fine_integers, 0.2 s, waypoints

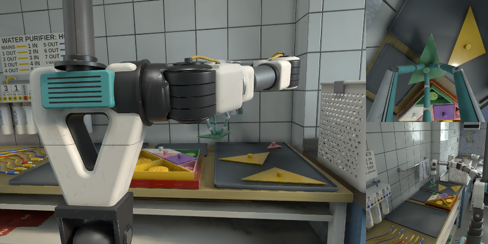R 639 -268 113, 5 0 -100, -99 -15 -5, 12, tips 0 -13 198, 9 5 198, -11 7 199. Base. Camera -410 -253 324, 98 13 -15, 13 -99 -4
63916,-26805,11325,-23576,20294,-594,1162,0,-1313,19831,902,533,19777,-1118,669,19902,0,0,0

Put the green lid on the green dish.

59581,-22702,11348,-29656,10473,-28,0,0,161,19340,-532,-258,19186,682,-932,19002,-5,-40,0
